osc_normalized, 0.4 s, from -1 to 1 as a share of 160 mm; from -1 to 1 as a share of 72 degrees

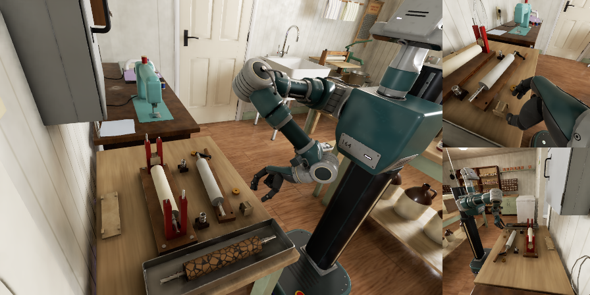R 373 -68 823, 53 1 -85, 0 -100 -1, 41, tips 15 19 124, 24 75 125, 6 75 125, -10 40 66, -22 39 59. Base. Camera 765 343 1339, -40 -74 -55, -90 42 10

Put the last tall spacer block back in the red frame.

[0.189, 0.008, -0.231, 0.000, 0.002, 0.018, 0.14, 0.000, 0.000, 0.000, 0.000, 0.000, 0.000, 0.000, 0.000, 0.000, 0.000, 0.000, 0.000, 0.000, 0.000, 0.000, 0.000, 0.000, 0.000]
